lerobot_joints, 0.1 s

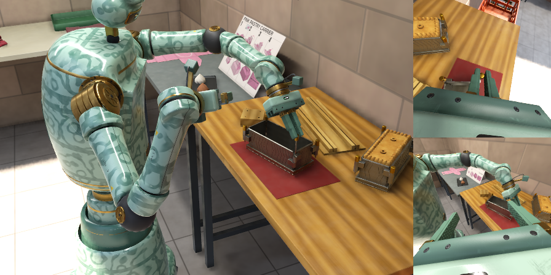R joints 41 46 26 121 -101 122 -73, 376 -279 333, 23 91 -35, 96 -16 22, 110. L joints 105 1 -99 64 -96 47 -9, 631 -143 154, 35 -60 -72, -86 -51 0, 11. Torso joints 276. Base. Camera 423 -1275 799, -4 87 -50, 100 3 -4
{"right_j1.pos": 40.7, "right_j2.pos": 46.2, "right_j3.pos": 26.4, "right_j4.pos": 121.0, "right_j5.pos": -100.6, "right_j6.pos": 121.8, "right_j7.pos": -73.3, "right_grip.pos": 100, "left_j1.pos": 105.2, "left_j2.pos": 1.4, "left_j3.pos": -99.1, "left_j4.pos": 63.7, "left_j5.pos": -95.6, "left_j6.pos": 46.6, "left_j7.pos": -9.1, "left_grip.pos": 10, "t1.pos": 276.2, "forward.pos": 0.0, "left.pos": 0.0, "turn_left.pos": 0.0}

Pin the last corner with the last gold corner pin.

{"right_j1.pos": 40.6, "right_j2.pos": 46.2, "right_j3.pos": 26.4, "right_j4.pos": 121.0, "right_j5.pos": -100.6, "right_j6.pos": 121.9, "right_j7.pos": -73.4, "right_grip.pos": 100, "left_j1.pos": 104.6, "left_j2.pos": 1.2, "left_j3.pos": -99.5, "left_j4.pos": 63.4, "left_j5.pos": -96.0, "left_j6.pos": 46.0, "left_j7.pos": -8.8, "left_grip.pos": 0, "t1.pos": 276.2, "forward.pos": -0.1, "left.pos": 0.0, "turn_left.pos": 0.0}
